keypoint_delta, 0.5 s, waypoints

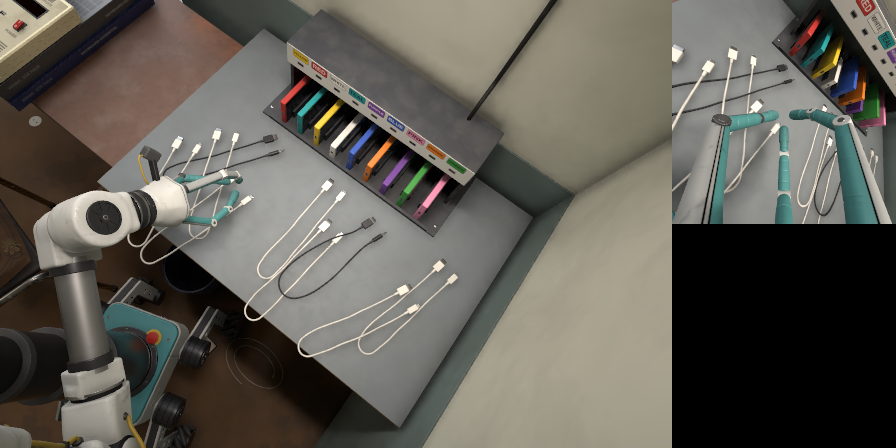R -142 770 325, 52 69 50, 81 -22 -55, 19, tips 0 -16 199, 14 8 199, -14 8 199. Base. Camera 841, 8 95 31, 100 -8 0

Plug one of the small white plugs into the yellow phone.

R495517450476498518488502518t500500500i500500500m500500500 B500500500
